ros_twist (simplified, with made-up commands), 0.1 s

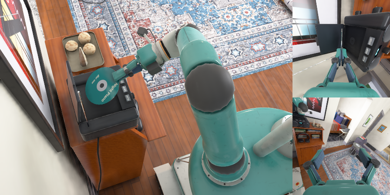R 341 -385 1302, 68 72 -14, 69 -57 44, 96. L 372 415 1142, 0 88 -47, 0 -47 -88, 0. Camera -56 528 1870, 41 -20 -89, -34 -94 6

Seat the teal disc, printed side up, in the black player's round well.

right_twist: {linear: {x: 0.000, y: 0.000, z: 0.000}, angular: {x: 0.00, y: 0.00, z: 0.00}}
right_gripper: {position: 0.096}
left_twist: {linear: {x: -0.001, y: 0.059, z: -0.077}, angular: {x: 0.05, y: 0.00, z: 0.00}}
left_gripper: {position: 0.000}
